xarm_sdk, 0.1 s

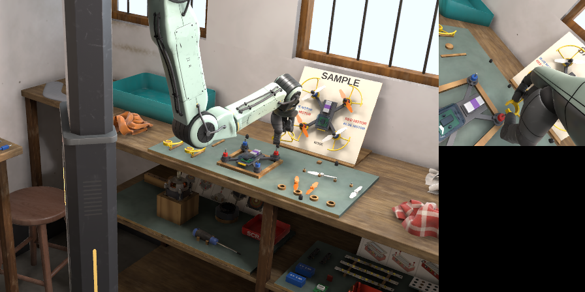R 517 291 93, 2 3 -100, 44 90 4, 14, tips 22 33 128, 23 79 130, 8 54 76, -14 52 67. Base. Camera -202 -1378 838, 27 88 -40, 96 -27 6
arm.set_servo_cartesian([517.4, 290.8, 92.6, 178.0, 0.1, 154.1])
arm.set_gripper_position(104)
arm.move_thumb(22.1, 33.3, 128.4)
arm.move_index(23.5, 79.0, 130.1)
arm.move_middle(8.1, 54.0, 76.2)
arm.move_ring(-13.5, 51.8, 67.3)
base.move(0.0, 0.0, 0.0)

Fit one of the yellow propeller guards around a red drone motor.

arm.set_servo_cartesian([520.0, 286.5, 81.5, 178.5, -0.3, 154.9])
arm.set_gripper_position(0)
arm.move_thumb(22.5, 38.0, 126.7)
arm.move_index(24.2, 74.5, 128.5)
arm.move_middle(8.1, 54.0, 76.1)
arm.move_ring(-13.5, 51.9, 67.3)
